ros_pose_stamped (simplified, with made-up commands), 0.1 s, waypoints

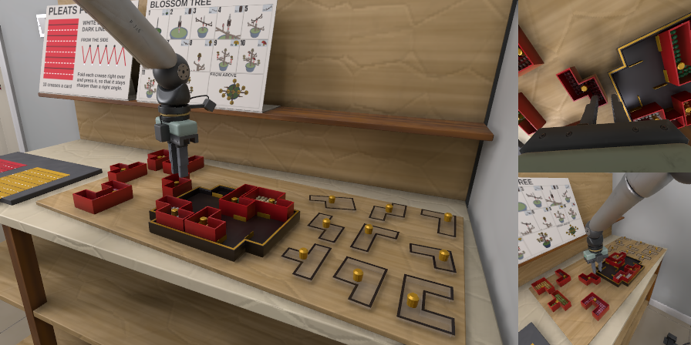R 608 -74 83, 1 -1 -100, -42 -91 0, 24. Base. Camera -8 -549 346, 86 38 -33, 41 -91 1
pose: {position: {x: 0.6084, y: -0.0742, z: 0.0834}, orientation: {x: 0.977, y: -0.214, z: 0.006, w: 0.004}}
gripper: {position: 0.0239}
base: {forward: 0.0000, left: 0.0000, turn_left: 0.000}

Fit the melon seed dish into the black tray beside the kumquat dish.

pose: {position: {x: 0.6345, y: -0.0441, z: 0.0744}, orientation: {x: 0.997, y: -0.072, z: 0.002, w: 0.002}}
